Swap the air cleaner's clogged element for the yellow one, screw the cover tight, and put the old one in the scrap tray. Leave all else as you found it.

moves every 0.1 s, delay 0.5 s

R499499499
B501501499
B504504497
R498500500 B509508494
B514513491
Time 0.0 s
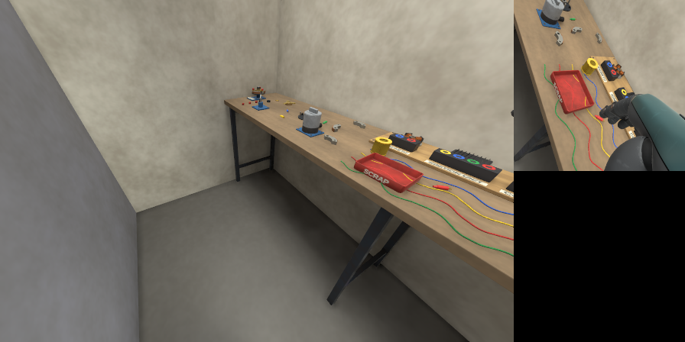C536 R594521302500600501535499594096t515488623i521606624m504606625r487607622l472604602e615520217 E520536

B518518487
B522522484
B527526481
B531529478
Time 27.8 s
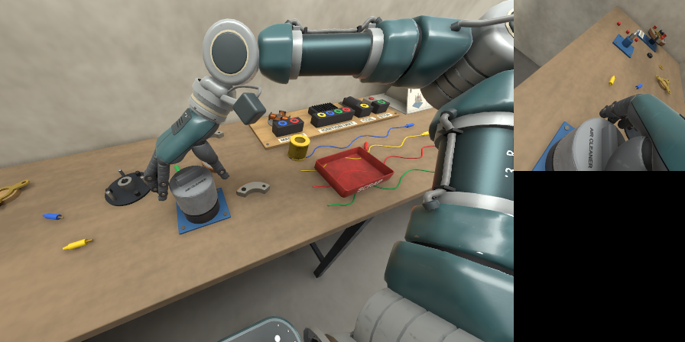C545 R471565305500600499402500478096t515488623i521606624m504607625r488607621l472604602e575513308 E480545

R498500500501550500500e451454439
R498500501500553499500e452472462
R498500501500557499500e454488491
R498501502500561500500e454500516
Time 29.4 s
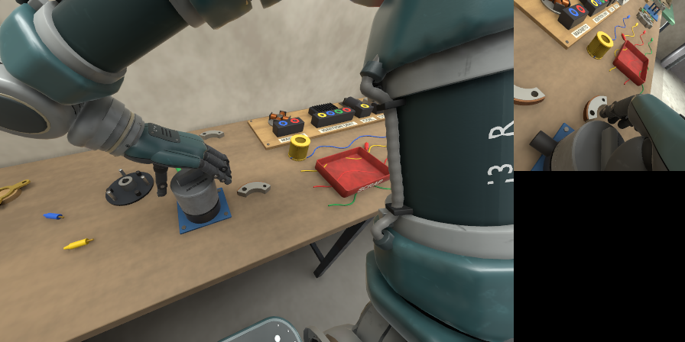C545 R471566307500600500598500522096t515488623i521606624m504607625r488607621l472604602e521488292 E480545

hold
hold
R500499498t500502501i500497501m500497500r500496500l500498501
Rt500505501i500495501m500495500r500494500l500497502
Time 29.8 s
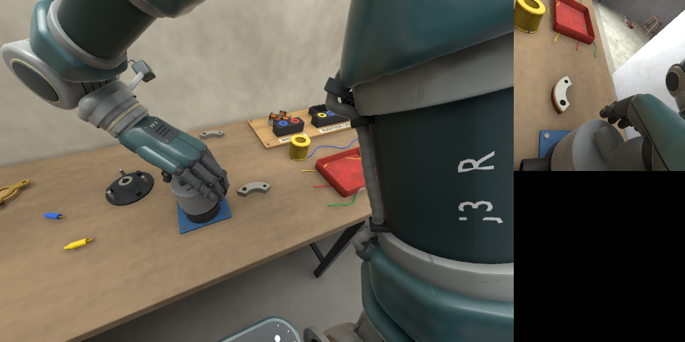C545 R471566307501600500598499478096t515488623i521606624m504607625r488607621l472604602e513485282 E480545

Rm500495500r500494500
Rt500507501i500494500m500495500r500494500
Ri500495500m500495500r500494500l500497502
Rt500499500i500495500m500495500r500494500l500497502
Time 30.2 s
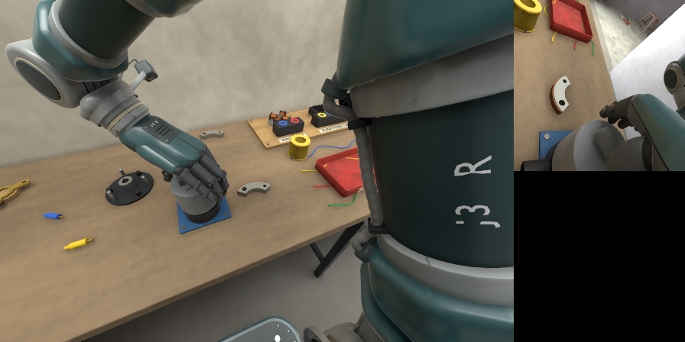C545 R471566307501600500598499479096t515488623i521605624m504606625r488605621l472604603e513485282 E480545

Rt500499501i500495500m500495500r500494500l500497502
Ri500495500m500495500r500494500l500496502
Ri500495500m500495500r500494500l500496502
Ri500495500m500495500r500494500
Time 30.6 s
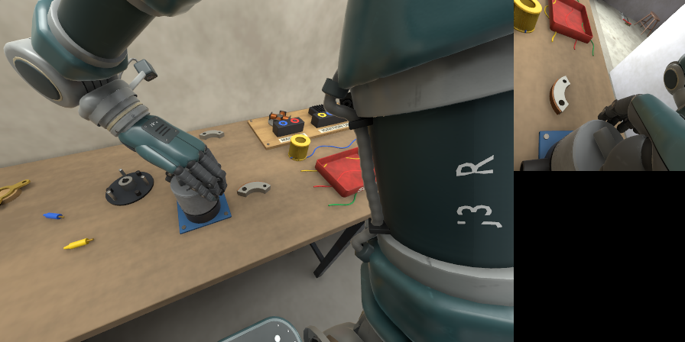C545 R471566307501600500598499479090t515493624i521597625m504599625r488597621l472601604e513485282 E480545

Ri500499500m500495500r500495500l500496502
Rm499500500r500498500l500495502
Rt500511502i500494500m500498500l500494501
Rt500525503i500487500m500494499
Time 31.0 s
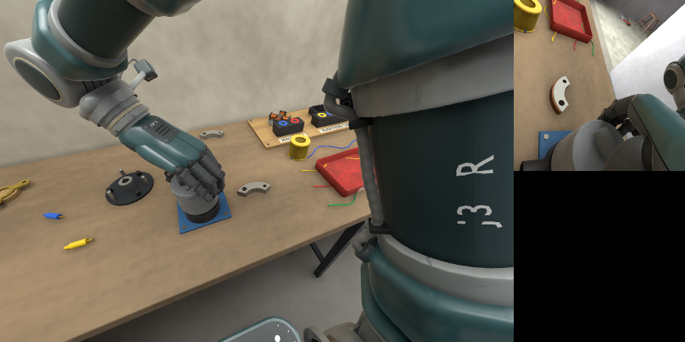C545 R471566307501600500598499479084t515492624i521591625m504592625r488589621l472595607e513485282 E480545

Rt501539501i500480499m500490499l500498500
Rt501538499i499478499m500489499
R500500499500498500500t501538498i499476498m500487499r500494500l500498500
R500500499500488500500t501536497m500486498e508502510
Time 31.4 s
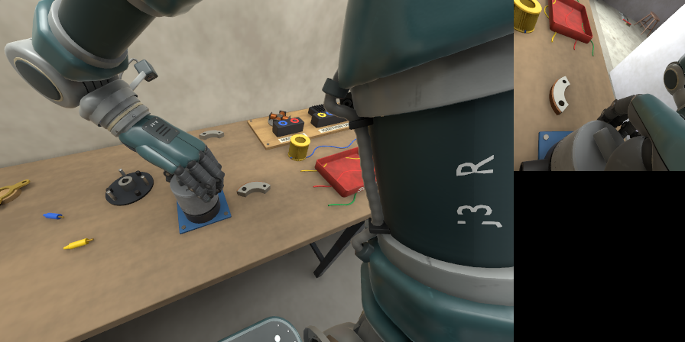C545 R471566307501600500598499479081t515494625i521589625m504591625r488585621l472589609e513485282 E480545

R499500499500475501500i499475497r500493500e516505520
R498500499500458501500
R498499499501446501500
R497499498501440501500
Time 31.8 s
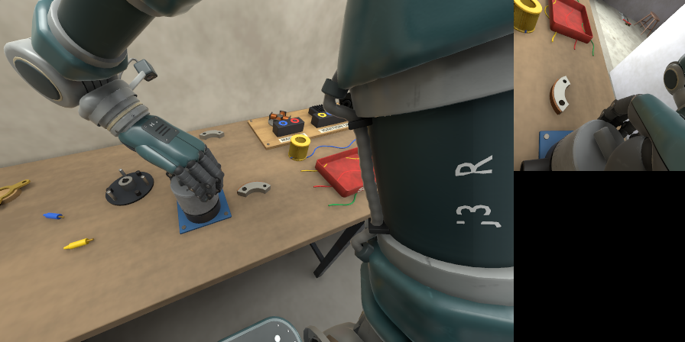C545 R471566307501600500598499479073t516502626i521589625m504590625r488585621l472586609e513485282 E480545

R497499497500439501500t498537498i500476498m501488499e537501515
R497499497500439501500e544509524
R498499497500439501500
R499499496500439501500
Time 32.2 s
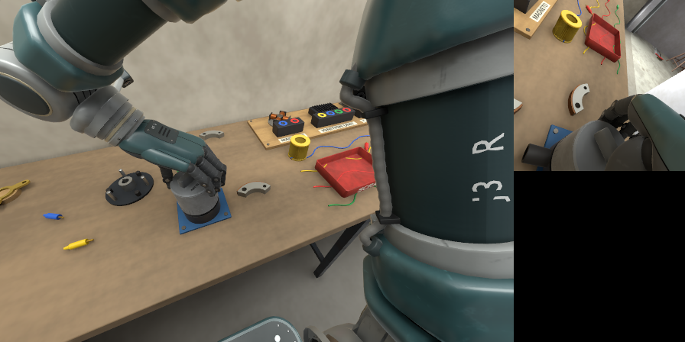C545 R471566307501600500595499531072t517501626i520588625m503589625r487583622l472585609e519486286 E480545

R499499496499439501500e560521523
R500499496499439501500e564529525
R501499496499439501500e564539525
R502499496499441501500t497537498e560546524
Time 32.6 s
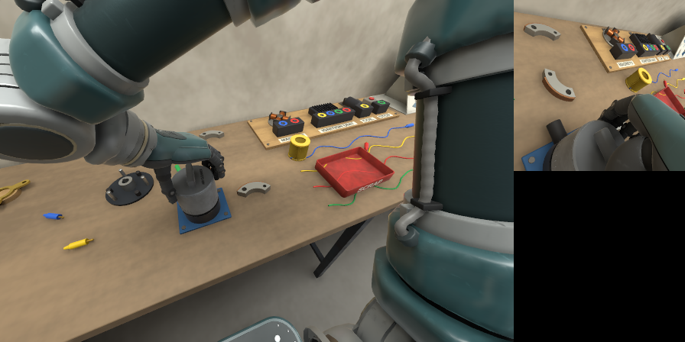C545 R470566307501600501540499592072t516501626i521588625m504589625r487583622l472585609e535487293 E480545

R503499497499443500500e552549521
R503500497499446500500
R503500498498449500500
R504500499498451500500
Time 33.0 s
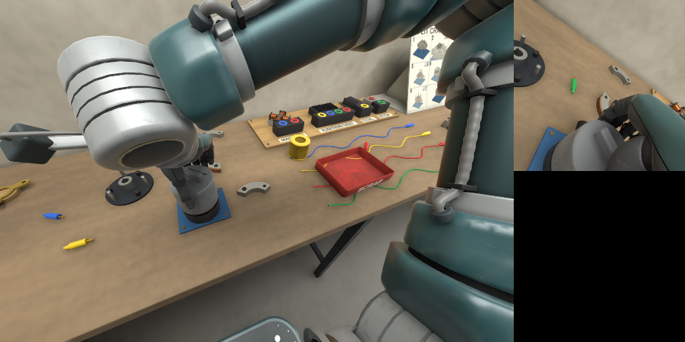C545 R469566305500600501457499590072t516502626i521588625m504589625r487584622l472585609e559498303 E480545

R504500499498451499500
R504500499499451499500e496533517
R504500500499448499500e484529519
R504500501499444499500t497535497m501485498r501494499e473528522
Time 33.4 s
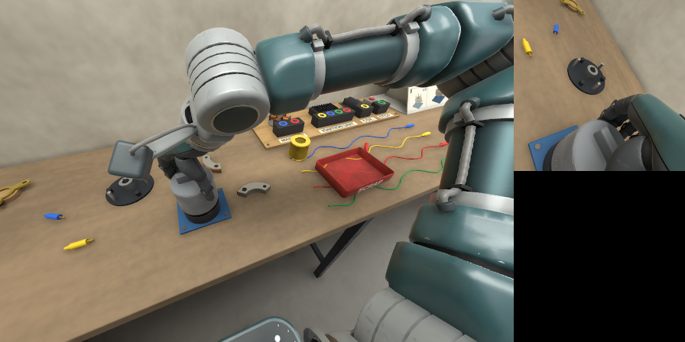C545 R470566304499600501407499536072t516502626i521589625m504590625r487584622l472585609e575517310 E480545

R504500501498440498500e462523523
R503500502499439498500e453517521
R503500502499438498500
R502499503499438498500t501534497e442509514
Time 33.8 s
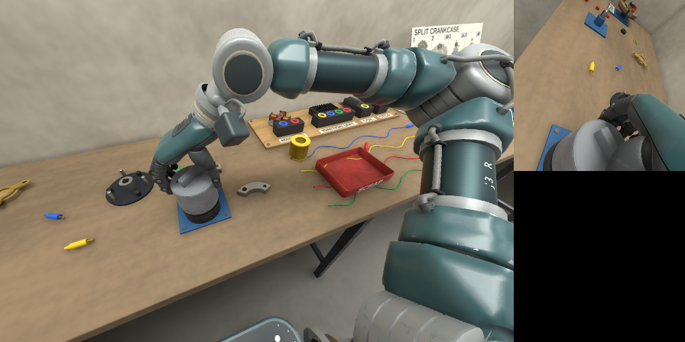C545 R471565304499600501405499469072t515503626i521589625m504591625r487585622l472585609e574530317 E480545

R501499503500438498500e441501508
R501499503501438499500e443497503
R500499502501441499500t503534498e454478495
R499499501501445499500e465444481
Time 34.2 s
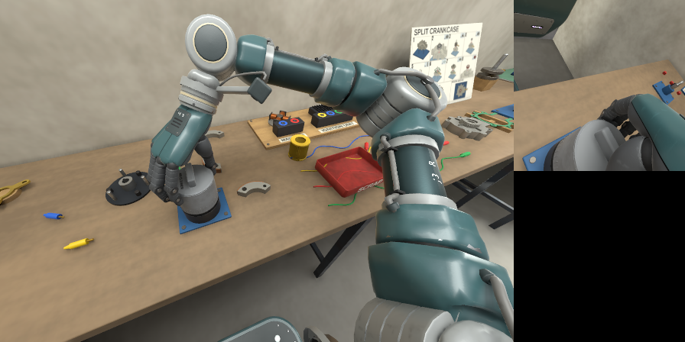C545 R472565305498600500459499409072t512503626i521589625m504591625r487586621l472585609e557538326 E480545

R499498501501447499500t504535498r501493500e471421467
R499498501501448499500e472424459
R498496501501454499500e477444463
R499491500501470500500e487463472
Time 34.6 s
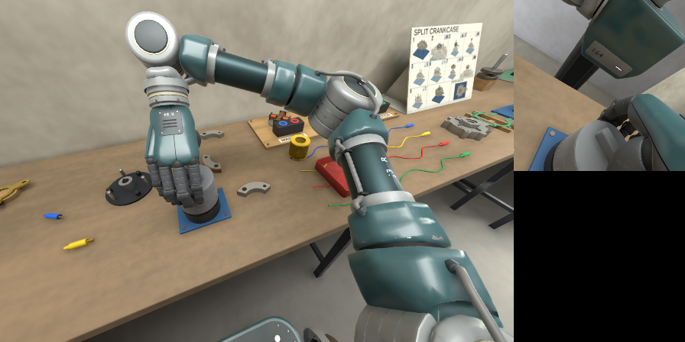C545 R472565306499600499541499409072t512502626i521589625m504590625r487586621l472585609e537536327 E480545

R500484499500490500500e495474479
R500473499500510500500m500488499e501474478
R500466498500522500500e502473476
R500467497501524500500e503477477
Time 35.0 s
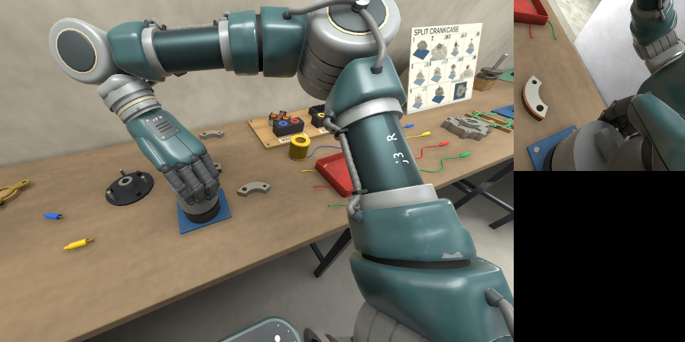C545 R472565307501600500590499457072t515501626i521588625m504589625r488584621l472585609e526509314 E480545

R500477498500519500500t500537498i498481498e502484484
R499488499500510500500e501493492
R499496499e500498498
hold
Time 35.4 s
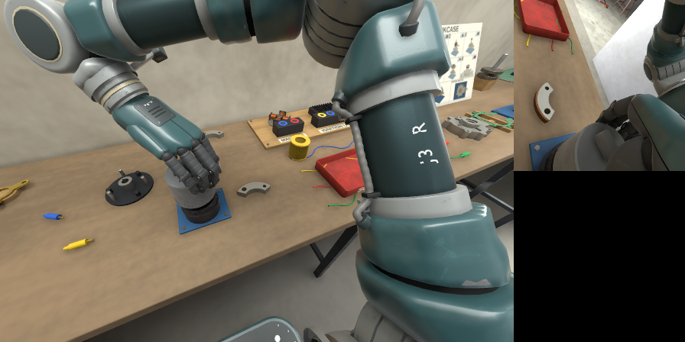C545 R472556307501600500588499453071t516501626i522585626m503589625r487585622l472585609e525498304 E480545

hold
R493500495500506500500e497505504
R484500491500515500500e493510509
R471499485500527500500t499537498e491520519
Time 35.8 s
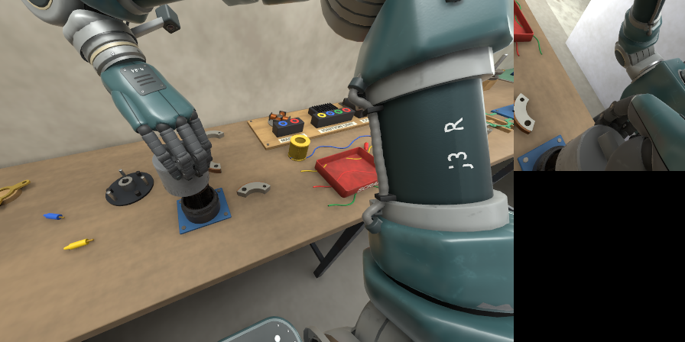C545 R472550307501600500579499438070t516501626i521584626m504588625r487585622l472585609e526494300 E480545

R460499480500537500500e490531528
R451501476500547500500e491536530
R449506474500552500500e494533525
R458519477500549500500e503532524
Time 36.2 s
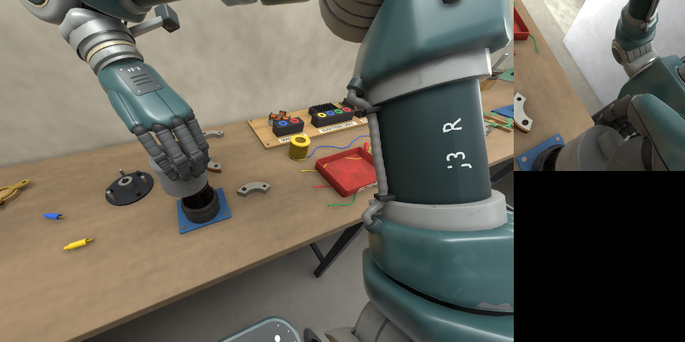C545 R469550305500600500573499432070t516501626i521584626m504589625r487586622l472585609e525495301 E480545

R471535483500542500500e512534525
R485548492499533501500t498537498r503493499e518539527
R494552497500525501500e519543526
R500543499500516501500e515538520
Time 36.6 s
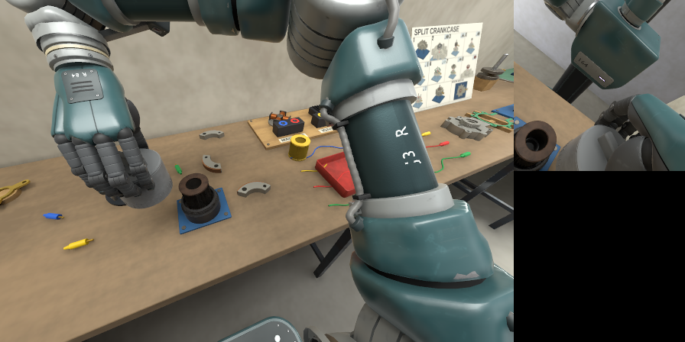C545 R451551297501600500522500402070t516501626i521584626m504589625r487586622l472585609e521507311 E480545

R500530498500509501500e510531514
R500519498500504501500e505523509
R500514499e501517506
R500507500e500510503
